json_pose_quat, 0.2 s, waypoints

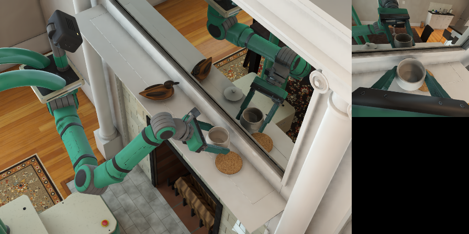R 414 -612 66, 74 -23 -63, -30 -95 -1, 87. Camera -267 -1313 1421, 35 51 -78, 82 -57 0
{"arm": {"position": [0.414, -0.612, 0.066], "rotation": [0.062, 0.891, -0.139, 0.427], "gripper": 0.087}}

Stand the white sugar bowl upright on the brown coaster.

{"arm": {"position": [0.417, -0.660, 0.060], "rotation": [0.075, 0.888, -0.152, 0.427], "gripper": 0.077}}
